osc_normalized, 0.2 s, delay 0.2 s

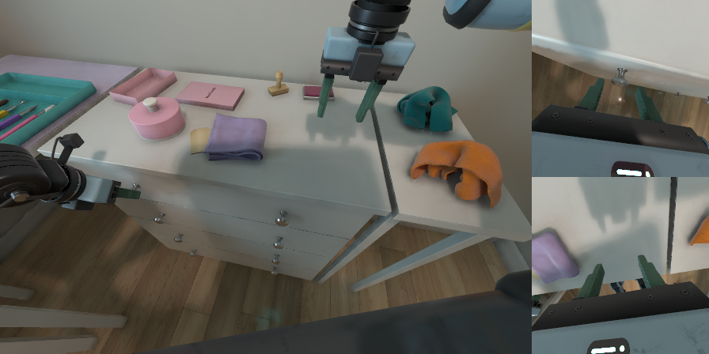R 529 -193 935, 1 2 -100, -32 -95 -2, 60. L 548 306 739, 43 -15 -89, -33 -94 -1, 56. Base. Head -8 52. Camera 234 -10 1146, 61 -9 -79, -14 -99 0

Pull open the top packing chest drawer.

[0.000, 0.000, 0.000, 0.000, 0.000, 0.000, -0.10, 0.015, -0.001, -0.028, 0.000, 0.000, 0.000, -0.02, 0.000, 0.000, 0.000, 0.000, 0.000]
